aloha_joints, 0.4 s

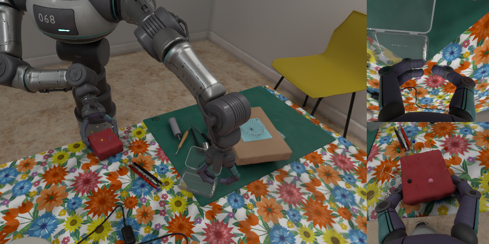R joints 42 -7 97 92 -3 69 -33, 305 176 17, 65 50 -57, 61 -79 1, 59, tips 0 -36 96, 8 35 98, -8 35 97. L joints 97 26 -43 35 -135 64 31, 397 464 40, 8 6 -99, 17 98 7, 9, tips 0 10 84, 8 -10 85, -8 -9 85. Torso joints 231. Camera 732 415 471, -76 -7 -64, -15 99 7
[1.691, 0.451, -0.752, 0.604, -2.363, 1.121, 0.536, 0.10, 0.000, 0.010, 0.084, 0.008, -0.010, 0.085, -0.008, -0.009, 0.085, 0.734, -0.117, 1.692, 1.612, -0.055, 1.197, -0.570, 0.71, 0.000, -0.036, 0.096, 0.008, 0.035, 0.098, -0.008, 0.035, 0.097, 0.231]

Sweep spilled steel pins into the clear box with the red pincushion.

[1.691, 0.451, -0.752, 0.605, -2.363, 1.121, 0.536, 0.36, 0.000, 0.026, 0.096, 0.008, -0.026, 0.097, -0.008, -0.025, 0.096, 0.734, -0.118, 1.692, 1.611, -0.055, 1.196, -0.570, 0.53, 0.000, -0.031, 0.096, 0.008, 0.035, 0.098, -0.008, 0.027, 0.097, 0.231]
